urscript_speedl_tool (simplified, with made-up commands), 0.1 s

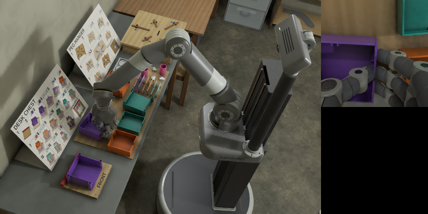R -134 1545 1112, 0 100 0, 91 0 -42, 0, tips 0 -10 175, 30 9 177, 0 9 178, -30 9 178. Base. Camera 1608, 7 77 63, 100 -9 0

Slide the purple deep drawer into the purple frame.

speedl(in_tool([0.000, 0.000, -0.060, 0.00, 0.00, 0.00]), a=5)
rq_move(254)
set_thumb([0.000, 0.000, 0.000])
set_index([0.000, 0.000, 0.000])
set_middle([0.000, 0.000, 0.000])
set_ring([0.000, 0.000, 0.000])
set_base([0.000, 0.000, 0.00])
